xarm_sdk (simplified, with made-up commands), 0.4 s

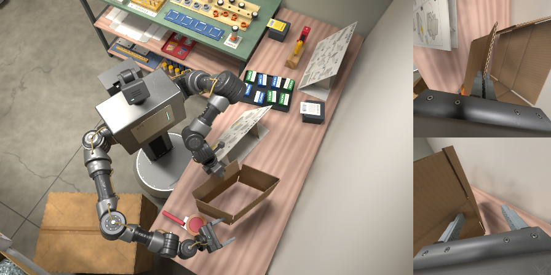R 709 -10 1023, 17 91 -38, 98 -19 0, 84. L 505 109 1101, 37 18 -91, 93 0 38, 3. Base. Camera 753 -124 2342, -32 22 -92, 60 80 -2
right.set_servo_cartesian([708.7, -9.7, 1022.6, 179.8, -67.5, 79.5])
right.set_gripper_position(646)
left.set_servo_cartesian([505.2, 109.2, 1100.9, 157.4, -9.5, 93.9])
left.set_gripper_position(22)
base.move(0.0, 0.0, 0.0)

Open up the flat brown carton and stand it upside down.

right.set_servo_cartesian([718.3, -37.0, 972.3, 180.0, -67.4, 81.4])
left.set_servo_cartesian([493.6, 123.9, 1051.8, 157.0, -9.5, 95.8])
left.set_gripper_position(0)
base.move(0.1, 0.0, 0.0)
